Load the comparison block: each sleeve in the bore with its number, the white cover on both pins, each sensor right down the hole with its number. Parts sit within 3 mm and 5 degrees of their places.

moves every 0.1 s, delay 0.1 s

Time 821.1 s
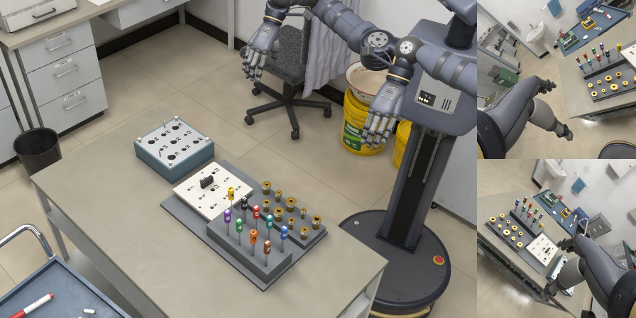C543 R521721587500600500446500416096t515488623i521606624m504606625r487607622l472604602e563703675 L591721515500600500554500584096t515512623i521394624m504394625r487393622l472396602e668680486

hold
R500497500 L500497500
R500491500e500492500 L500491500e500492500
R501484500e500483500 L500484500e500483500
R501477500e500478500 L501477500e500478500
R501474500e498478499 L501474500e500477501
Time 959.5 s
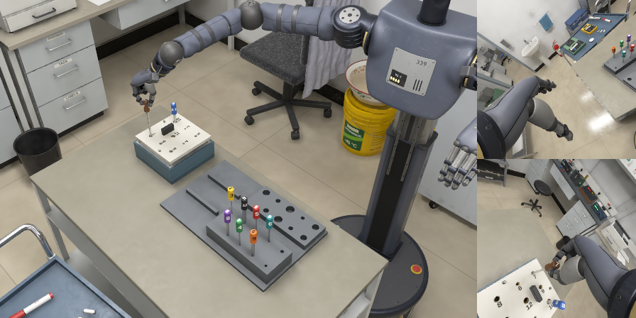C543 R422759593500600500403500526006t516531625i515561626m507544564r490542557l479542552e510703637 L623698456500600500575500566096t515512623i521394624m504394625r487393622l472396602e715683466

R501522500
R501529500
R500528500
R500523500
R500515500
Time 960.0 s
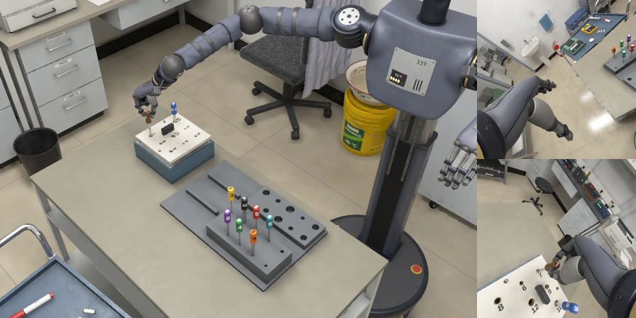C543 R423772593500600500403500526006t516531625i515561626m507544564r490542557l479542552e510707635 L623698456500600500575500566096t515512623i521394624m504394625r487393622l472396602e715683466

R500508500t500506498i501494498
R500503500t500502499i500498499
R501502500t500499500i500501500
Rt500498500i500502500
Rt500497500i499503500
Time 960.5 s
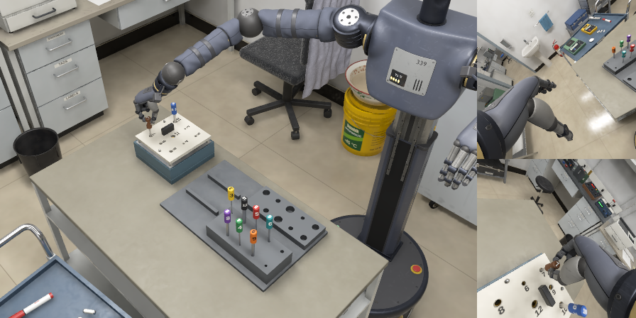C543 R423776593500600500403500525008t515530625i515562626m507545565r490542557l479542552e510708635 L623698456500600500575500566096t515512623i521394624m504394625r487393622l472396602e715683466

Rt500496500i499504500
Rt500496500i500506500m500498503r500499504l500500502
Rm500499505l500500503
Rt500499500i500502500l501498505
Rm500500503r500500502l500499503
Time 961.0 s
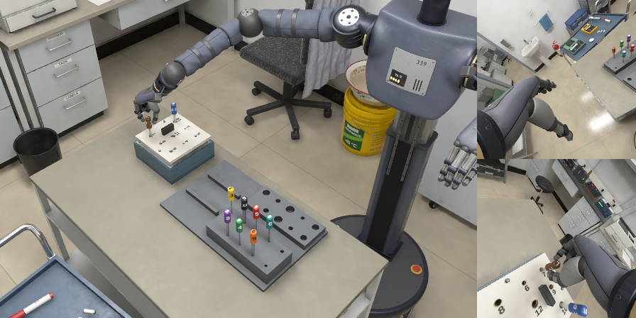C543 R423776593500600500403500525016t515525625i515569626m507543568r490541561l478541554e510708635 L623698456500600500575500566096t515512623i521394624m504394625r487393622l472396602e715683466

R500496500m500500502r500500502
R500487500m500500502r500500502l500500502
R502477497m500500502r500500502
R508469488m500500502r500500502
R516470477500498500500m499500502r500500502
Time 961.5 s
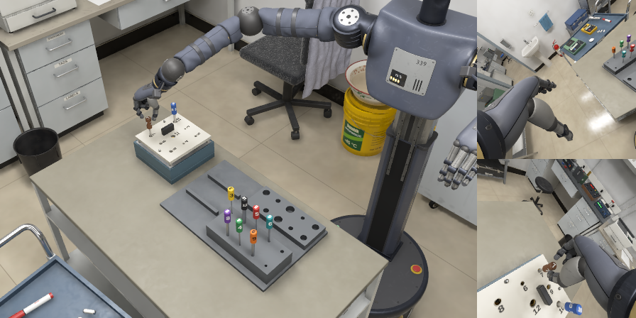C543 R423769592500600500403500526016t515525625i515569626m507543572r490541564l478540558e510705636 L623698456500600500575500566096t515512623i521394624m504394625r487393622l472396602e715683466

R523481468500492500500m499500502l500499501
R528493461500487499500m500501502r500499501
R531500457500487499500
R532501455500488500500
R532501455500489500500l501500500e496501490
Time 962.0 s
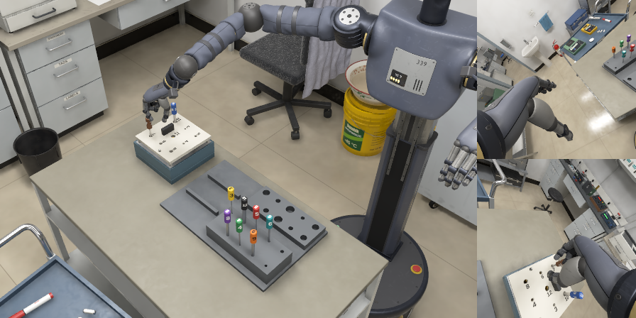C543 R437763573500600500400500509016t515525625i515569626m507544574r490540566l478539559e510705636 L623698456500600500575500566096t515512623i521394624m504394625r487393622l472396602e715683466

R532501455500489499500
R533501454500488499500
R533502454500488500500
R532502454500489500500
R532502455500489499500
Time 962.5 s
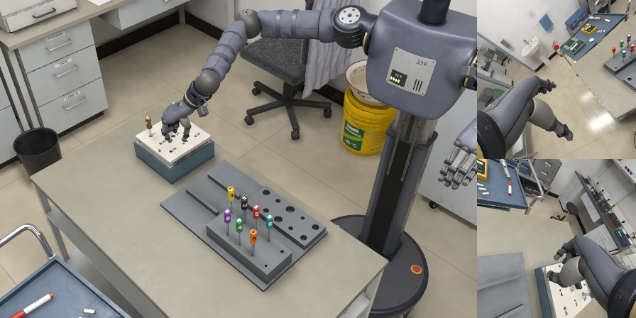C543 R455763548499600500401499487016t515525625i515568626m507544574r490540566l479539559e507708627 L623698456500600500575500566096t515512623i521394624m504394625r487393622l472396602e715683466

R532501455500489499500e495506475
R532501455500489500500e495504472
R533500454499489500500
R533501455500489500500
R532501455500488500500
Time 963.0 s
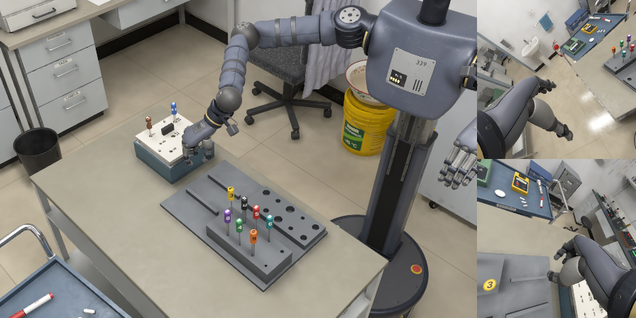C543 R473764524500600500406500467016t515525625i515568626m507544574r490540566l479539559e505712611 L623698456500600500575500566096t515512623i521394624m504394625r487393622l472396602e715683466

R532501454500488500500
R532501455500489500500
R532501455500489500500e504505464
R533501455499489500500e505502463
R533501455499489500500
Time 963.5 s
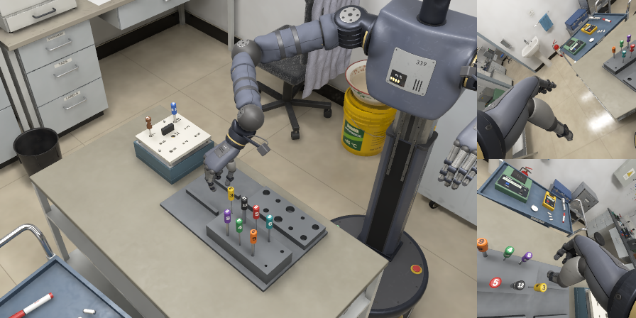C543 R491764500500600501415500447016t515525625i515568626m507544574r490540566l479539559e507715592 L623698456500600500575500566096t515512623i521394624m504394625r487393622l472396602e715682466

R532501456500488500500
R531503457500487500500
R528507461500489500500
R523511468499492500500
R515515480499496500500e509505483
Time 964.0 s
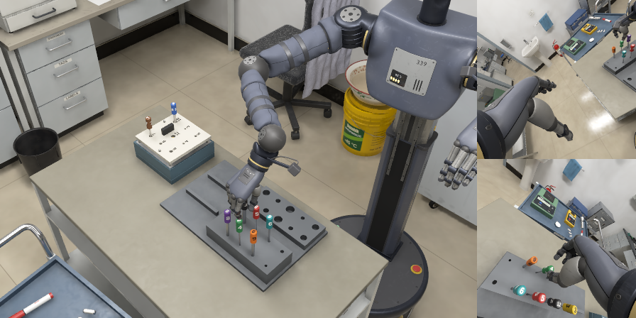C543 R507767477500600501428500431016t515525625i515568626m507544574r490540566l479539559e514718573 L623698456500600500575500566096t515512623i521394624m504394625r487393622l472396602e715683466

R507517490
R502512497
R501507500
hold
hold
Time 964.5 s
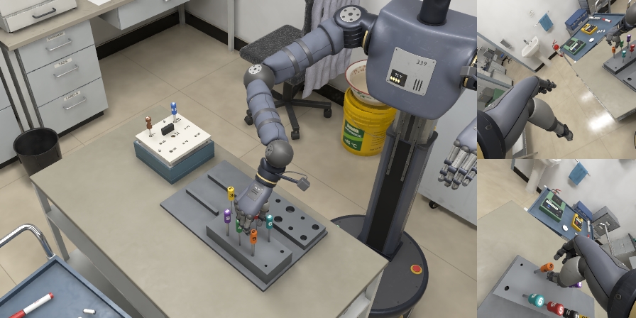C543 R511773473500600500429500429016t515525625i515568626m507544574r490540566l479539559e516720571 L623698456500600500575500566096t515512623i521394624m504394625r487393622l472396602e715682466

hold
R500505500
R500511500
R501513500
R500512500t500505500i500493500
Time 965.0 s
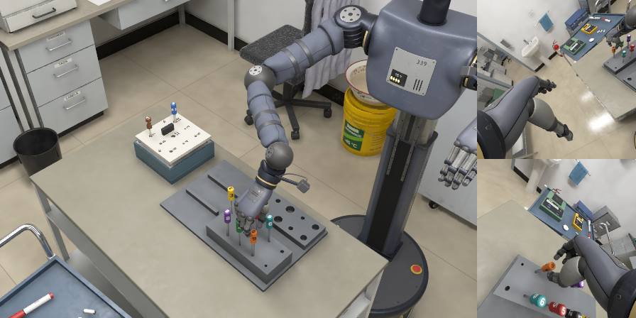C543 R511776473500600500429500429016t515525625i515568626m507544574r490540566l479539559e516722571 L623698456500600500575500566096t515512623i521394624m504394625r487393622l472396602e715682466

R500509500t500506500
R500505500t500506500i501492500
Rt500505500i501492500
Rt500501499i501496499
Rt500505498i501493497m500500499
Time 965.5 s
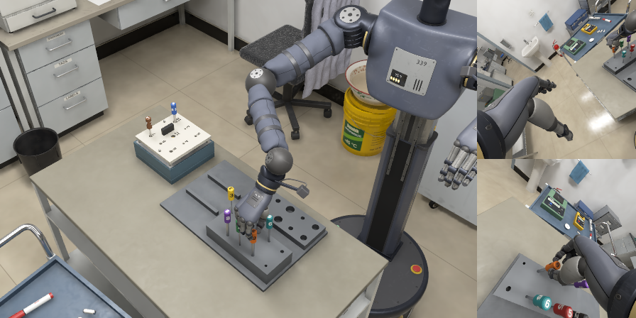C543 R511779473500600500429500429007t515531625i516560627m507544574r490540566l479539559e517723571 L623698456500600500575500566096t515512623i521394624m504394625r487393622l472396602e715682466

Rt501511497i502490496m500500497r500500497l500500498
Rt501515496i502487496
Ri502488496m500500497r500500497l501500497
Rt502514496i502486495m500500497r500500497
R500496501m500500497l501501498
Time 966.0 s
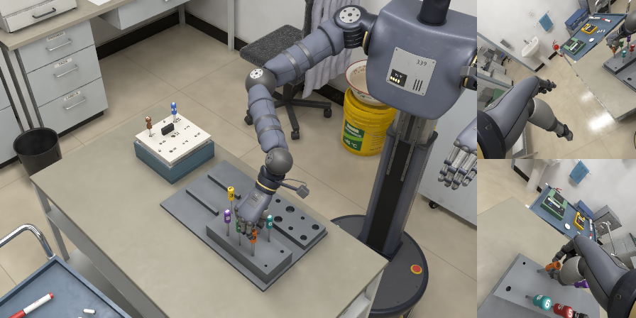C543 R511779473500600500429500429005t515532624i516559626m507544571r490540563l479539557e517723571 L623698456500600500575500566096t515512623i521394624m504394625r487393622l472396602e715682466

R500488501t502515495m500500497r500500497l500500498
R500477500m500500497l500500498
R500462500i502486495m500500497r500501497l500500498e494482498
R500451500m500500497l500501498e493477498
R501445500m500500497r500501498l500501498e493473499
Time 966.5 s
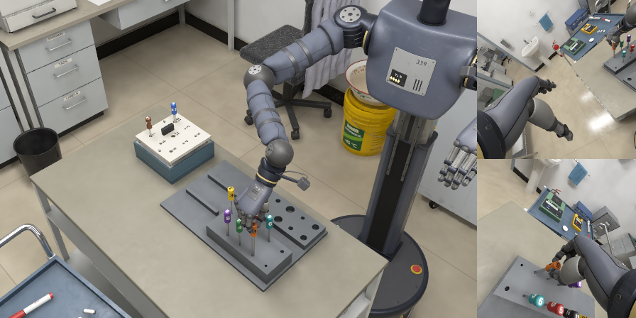C543 R510767473500600500429500429005t515532624i516559626m507544566r490540559l479540553e514717571 L623698456500600500575500566096t515512623i521394624m504394625r487393622l472396602e715683466

R500445502
R496445506m500501498r500501498l500501499
R492448513
R487456522501502499500
R482466531501506499500t502515496r499502499l500501499
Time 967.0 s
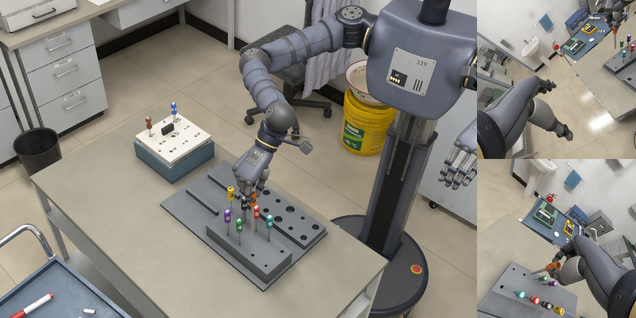C543 R508738476500600500429500430005t515532624i516559626m507545563r490542556l478541551e510704574 L623698456500600500575500566096t515512623i521394624m504394625r487393622l472396602e715683466

R478480539500510500500
R474492544500513500500e489495535
R472501547500513500500e490497539
R472504547500512500500e492500541
R473506548501511500500e495503540
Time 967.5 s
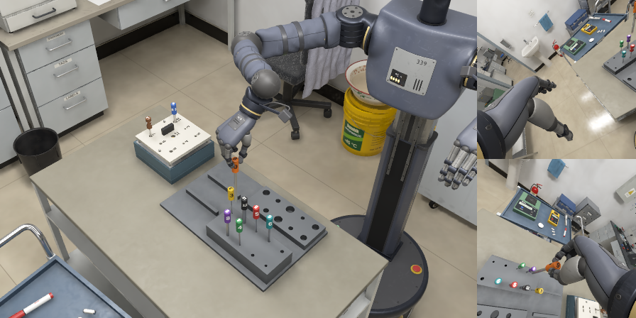C543 R495731499500600499416500445005t515532624i516559626m507545563r490543555l478542551e505702593 L623698456500600500575500566096t515512623i521394624m504394625r487393622l472396602e715683466

R472505548501511500500e497500541
R472505548500511500500
R473505548500511500500
R473505548501511500500
R472506547501511500500
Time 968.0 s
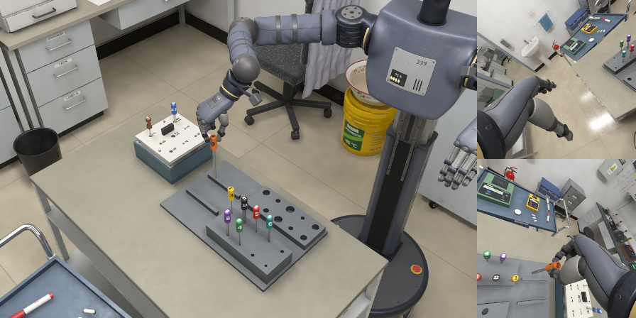C543 R480734525500600500407500464005t515532624i516559626m507545563r490543555l478542551e504702616 L623698456500600500575500566096t515512623i521394624m504394625r487393622l472396602e715682466

R472505547500511500500t503515495
R472505547500511500500
R472505548501511500500
R472505548500511500500
R473505548500511500500
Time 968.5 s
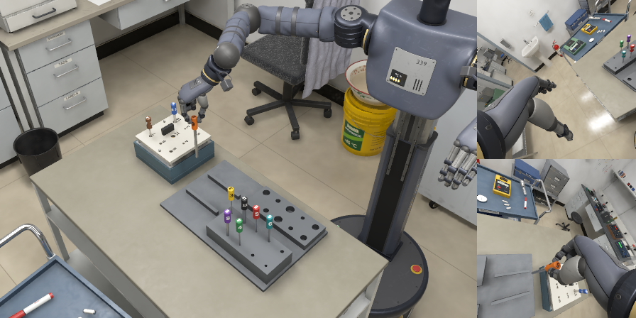C543 R464737550500600500401500484005t516532624i516559626m507545563r490543555l478542551e509701634 L623698456500600500575500566096t515512623i521394624m504394625r487393622l472396602e715682466

R472505548500511500500
R472505548501511500500
R472505548500511500500
R473505547500511500500
R473505548500511501500
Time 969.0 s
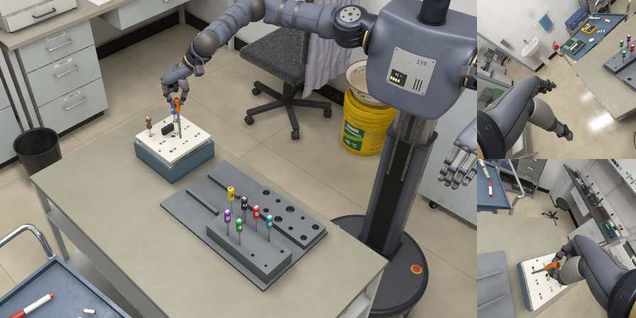C543 R448741576501600500400501505005t516532624i516559626m507545563r490543555l478542551e514697646 L623698456500600500575500566096t515512623i521394624m504394625r487393622l472396602e715682466

R473505548500511501500
R473506547500510500500
R476511541501509500500
R480517533501508500500
R489522519500505501500
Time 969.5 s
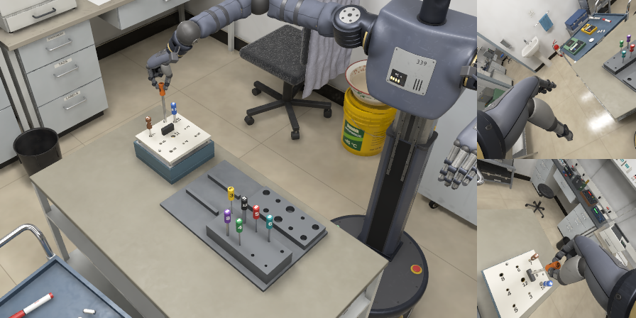C543 R434745600501600500403500523005t516532624i516559626m507545563r490543555l478542551e517696651 L623698456500600500575500566096t515512623i521394624m504394625r487393622l472396602e715682466

R496523507
R500515501
R501507499
hold
hold
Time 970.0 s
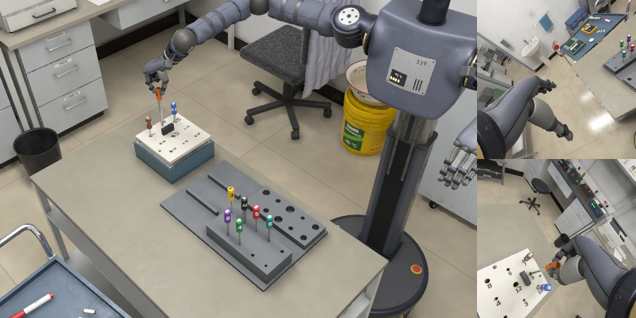C543 R432754603500600500403500526005t516532624i516559626m507545563r490543555l478542551e517696651 L623698456500600500575500566096t515512623i521394624m504394625r487393622l472396602e715682466

R500500500
hold
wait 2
R500502498501500499500
R499504496502500498500
R499504497502500499500
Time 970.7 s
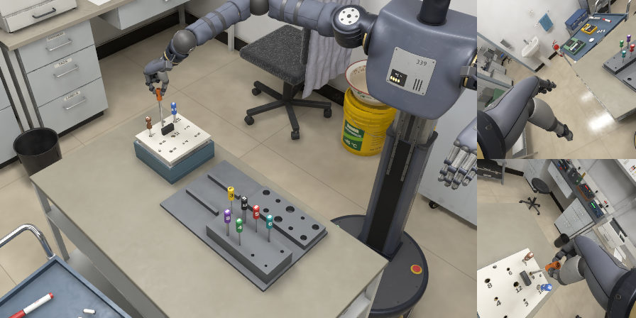C543 R432754603501600501403500526005t516532624i516559626m507545563r490543555l478542551e516697649 L623698456500600500575500566096t515512623i521394624m504394625r487393622l472396602e715682466

R500503499
R501505500
R500508500
R500510500
R500511500
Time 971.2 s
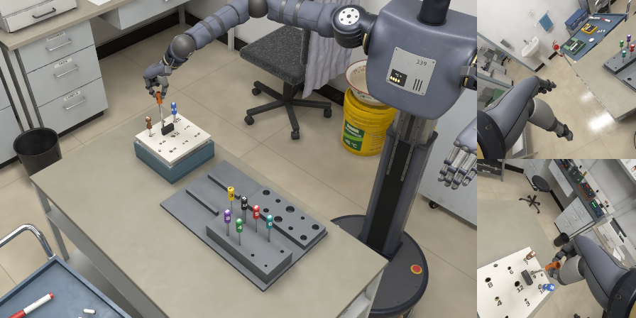C543 R432758602501600502403501526005t516532624i516559626m507545563r490543555l478542551e516698649 L623698456500600500575500566096t515512623i521394624m504394625r487393622l472396602e715682466

R500514500
R500517500
R500522500
R501527501
R501525500
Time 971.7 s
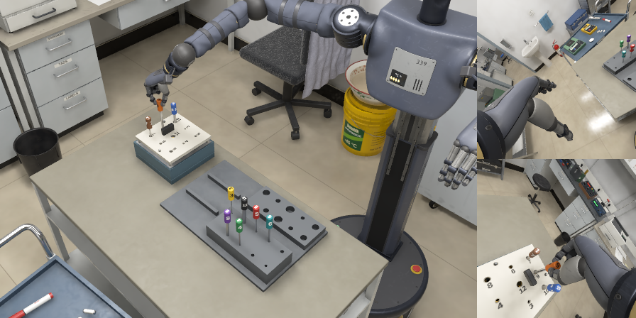C543 R432768602501600502403501526005t516532624i516559626m507545563r490543555l478542551e515700647 L623698456500600500575500566096t515512623i521394624m504394625r487393622l472396602e715682466

R500519500
R500512500
R501507500t501511497i502489497
R500503500t500504499i500496499
R500501500t500499500i500501500
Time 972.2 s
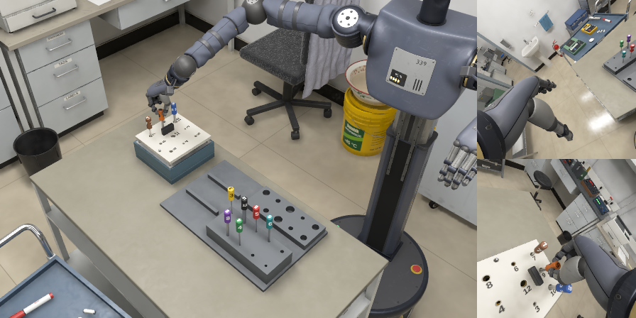C543 R432776602501600502403501526005t516532624i516559626m507545563r490543555l478542551e514702646 L623698456500600500575500566096t515512623i521394624m504394625r487393622l472396602e715682466

Rt500498500i499502500
Rt500497500i500503500
Rt500496500i499504500
Rt500495500i500507499m500498503r500498504l501498503
R500500500t500497500m500499503l500499503
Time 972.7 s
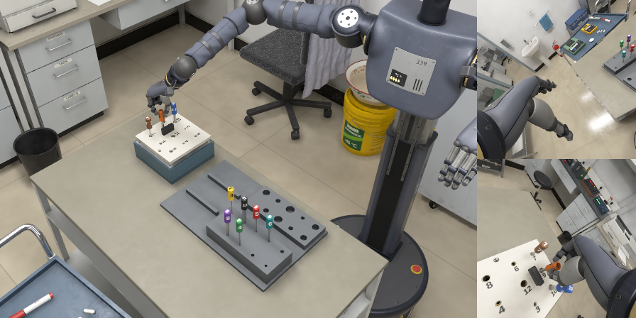C543 R432776602501600502403501526012t516528625i515564626m507545563r490543556l478542551e514702646 L623698456500600500575500566096t515512623i521394624m504394625r487393622l472396602e715682466

Rt499499500m500499507r500498507l501498506
Rm500499507r500500504l500499503
R500497500m499500506r500500502
R500487500m499500502r500500502l500500502
R503477497m500500502
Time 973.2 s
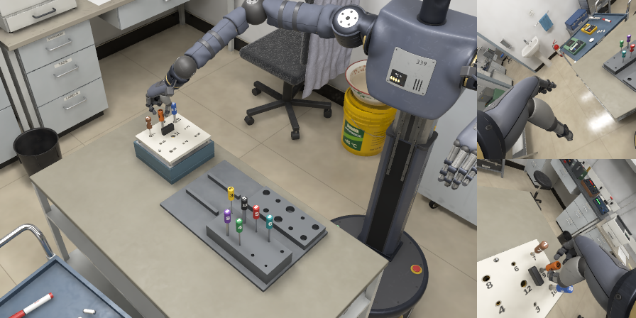C543 R432775602501600502403501526015t515526625i516569625m506543572r490541562l478540556e514702646 L623698456500600500575500566096t515512623i521394624m504394625r487393622l472396602e715682466

R509469488500499500500i499499500m500500502r500500502
R516470478500496500500r500500502l501500501
R521481470500490500500l501500501
R524494465500485499500
R527500459500484499500l500499501
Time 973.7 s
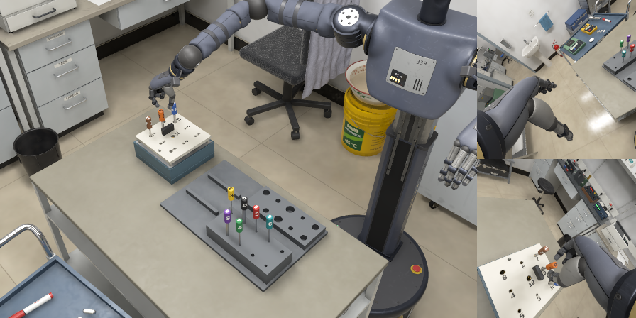C543 R439762592501600502401500516015t515526625i515568625m506543574r490541565l479540559e515699648 L623698456500600500575500566096t515512623i521394624m504394625r487393622l472396602e715682466

R530502455499484499500
R532503454499484500500
R532502454499484500500
R533502454500485499500
R532502454500485499500
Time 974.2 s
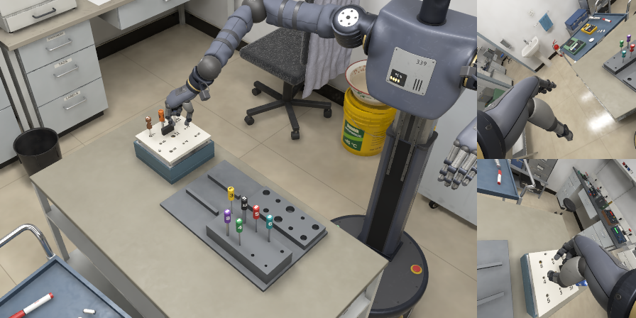C543 R456763568500600502401501486015t515526625i515568625m506543574r490541566l478539560e513702643 L623698456500600500575500566096t515512623i521394624m504394625r487393622l472396602e715682466

R532502453499484500500
R532502454499484500500e492508480
R532501454499485500500
R532501454499485500500
R532502454499485499500
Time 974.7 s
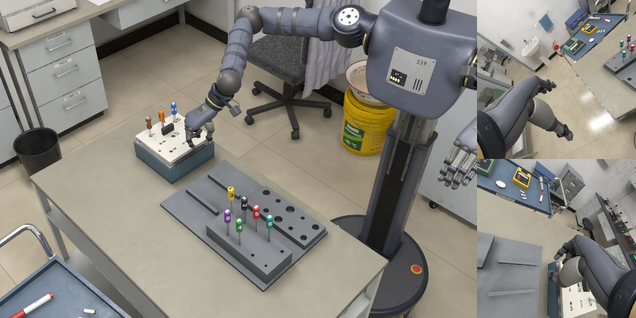C543 R474764543500600501409500458015t515526625i515568625m506543574r490541566l478539560e509708632 L623698456500600500575500566096t515512623i521394624m504394625r487393622l472396602e715682466

R531501454499484500500
R529502456499484500500
R528503460500484500500
R525506465500487500500e497508474
R520510472499491500500e498506478
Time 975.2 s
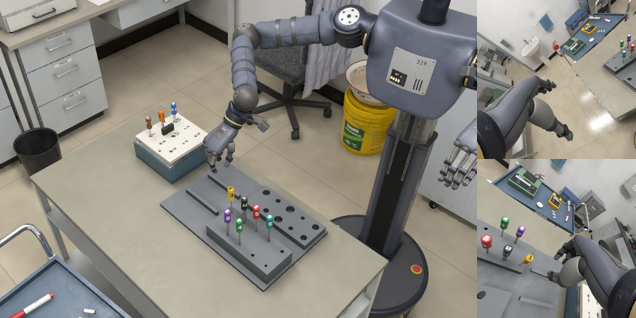C543 R490765520500600501425500434015t515526625i515568625m506543574r490541566l478539560e506715616 L623698456500600500575500566096t515512623i521394624m504394625r487393622l472396602e715682466

R513516481499495500500
R507518490
R503513497
R501506500
R500502500
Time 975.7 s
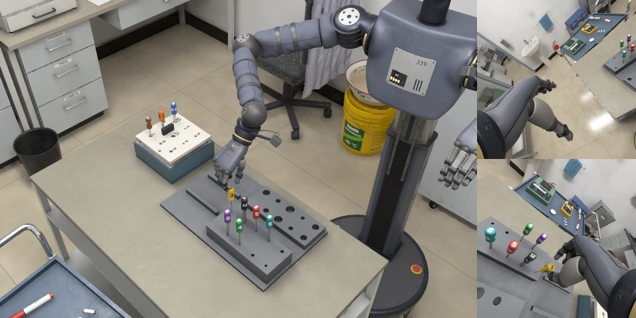C543 R495773513500600500429500429015t515526625i515568625m506543574r490541566l478539560e507718611 L623698456500600500575500566096t515512623i521394624m504394625r487393622l472396602e715683466

hold
hold
R498505502
R497510503
R498513503
